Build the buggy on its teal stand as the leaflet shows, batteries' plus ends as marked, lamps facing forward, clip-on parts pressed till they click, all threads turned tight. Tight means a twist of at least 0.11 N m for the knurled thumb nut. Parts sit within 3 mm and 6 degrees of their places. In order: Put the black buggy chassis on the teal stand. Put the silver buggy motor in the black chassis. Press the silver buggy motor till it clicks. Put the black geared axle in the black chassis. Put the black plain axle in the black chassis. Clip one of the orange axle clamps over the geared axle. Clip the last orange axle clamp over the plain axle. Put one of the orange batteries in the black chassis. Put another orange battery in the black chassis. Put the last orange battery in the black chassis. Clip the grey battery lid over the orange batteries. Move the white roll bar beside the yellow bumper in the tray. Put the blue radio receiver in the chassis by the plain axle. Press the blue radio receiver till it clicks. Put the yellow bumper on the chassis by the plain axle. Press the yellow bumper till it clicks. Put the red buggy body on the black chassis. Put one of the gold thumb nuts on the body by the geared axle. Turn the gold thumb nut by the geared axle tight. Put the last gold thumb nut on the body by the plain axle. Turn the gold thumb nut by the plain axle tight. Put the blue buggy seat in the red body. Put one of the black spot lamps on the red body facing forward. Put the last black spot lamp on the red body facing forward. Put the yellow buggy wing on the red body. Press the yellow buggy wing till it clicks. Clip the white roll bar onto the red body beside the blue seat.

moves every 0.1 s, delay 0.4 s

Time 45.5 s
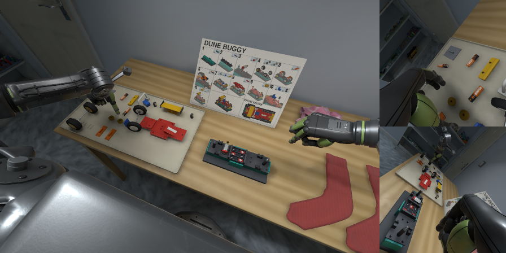C555 R580609314478595524416469544000t521545580i517548625m506543575r490540566l478539560e619518244 L417631368502600498573497431075t515499624i524408626m507408625r490459566l479461560e384561297 E522555

hold
hold
hold
hold
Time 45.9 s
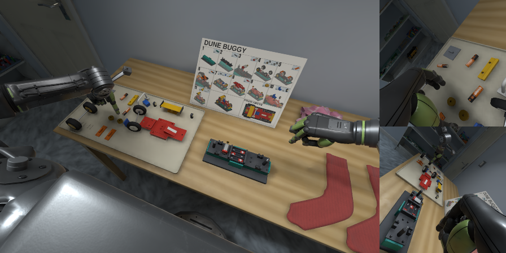C555 R580609314477595523416469544000t521545580i517548625m506543575r490540566l478539560e619518244 L417631368502600498573497431075t515499624i524408626m507408625r490459566l479461560e384561297 E522555

R501499498
R503498498500501500500
R508495499501503500500
R513493499502506501500
R517490498503508501500e504496486
R522488497503510501500e504495482
R526486497504512502500e505496478
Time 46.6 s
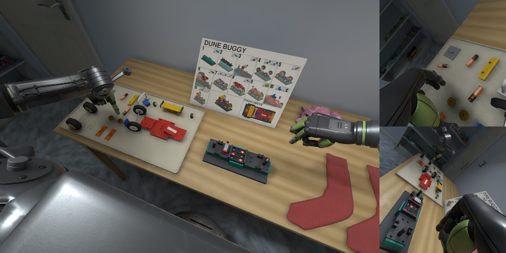C555 R582609314478594524417469545000t521545580i517548625m506543575r490540566l478539560e619518242 L417631368502600498573497431075t515499624i524408626m507408625r490459566l479461560e384561296 E522555

R530486496505515503500e506498474
R533484494505517504500e506498470
R535484491505519505500e507501466
R536485489506520506500e507504462
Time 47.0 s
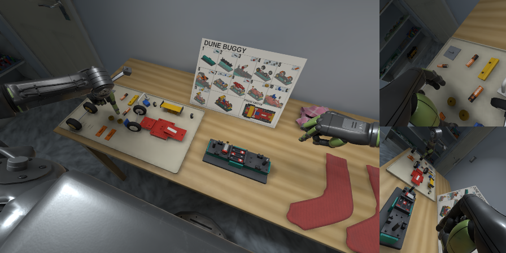C555 R589605314480593530423466554000t521545580i517548625m506543575r490540566l478539560e621516234 L417631368502600498573497431075t515499624i524408626m507408625r490459566l479461560e384561297 E522555

R536486488507521508500e507509461
R535488486507521510500e506513460
R533491485506522511500e505517460
R529495485505522513500e504522461
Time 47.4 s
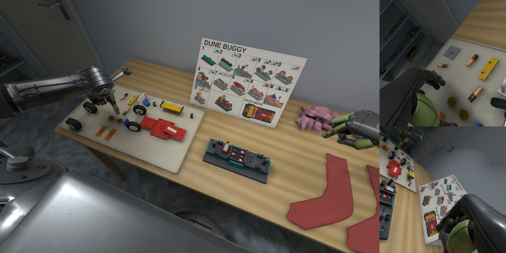C555 R604598312483589542442456569000t521545580i517548625m506543575r490540566l478539560e624516219 L417631368502600498573497431075t515499624i524408626m507408625r490459566l479461560e384561297 E522555

R525499487505521516500e503527462
R520503489505520518500
R514507493504519520500
R507509498503516521500e502541478
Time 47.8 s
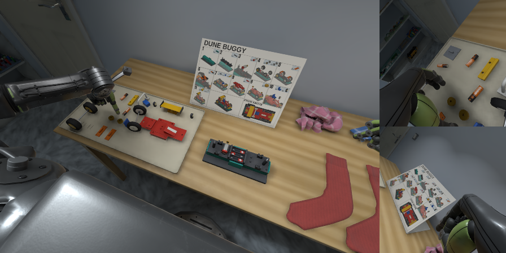C555 R619594306486582556474443578000t521545580i517548625m506543575r490540566l478539560e626523202 L417631368502600498573497431075t515499624i524408626m507408625r490459566l479461560e384561297 E522555

R499512503503513522500e501546482
R491513509502510523500e501546492
R484516516500506523500e501547501
R478518522497502519500e501545510
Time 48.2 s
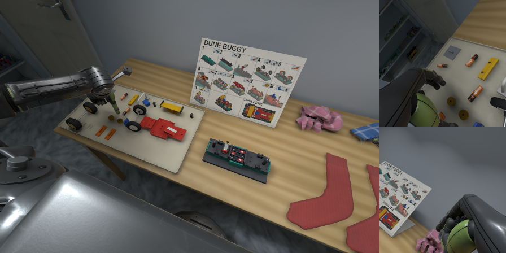C555 R627596303480572566518436575000t521545580i517548625m506543575r490540566l478539560e627539190 L417631368502600498573497431075t515499624i524408626m507408625r490459566l479461560e384561297 E522555

R472523527493498513500e500546518
R467526529489491505500e499543526
R465527526487484497500e499536530
R467524520488480490500e498528532
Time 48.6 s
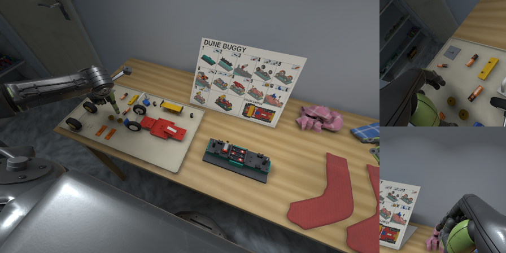C555 R621602308466563569543445571000t521545580i517548625m506543575r490540566l478539560e628559190 L417631368502600498573497431075t515499624i524408626m507408625r490459566l479461560e384561297 E522555

R466520513490476488500e498521531
R468516508492473487500e497518531
R470510504495471487500e496516531
R471504501498470488500e496512530
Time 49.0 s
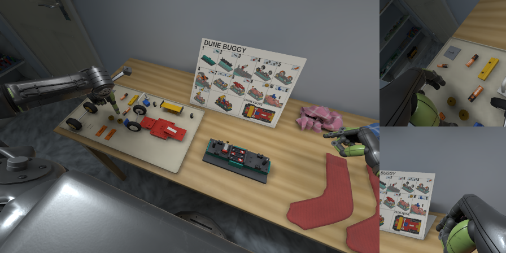C555 R604615320452574548528461588000t521545580i517548625m506543575r490540566l478539560e627575202 L417631368502600498573497431075t515499624i524408626m507408625r490459566l479461560e384561297 E522555

R472500498501469489500e496509529
R473496497503469491500e495507529
R475493495505469493500e494506528
R477490494506470495500e494503527
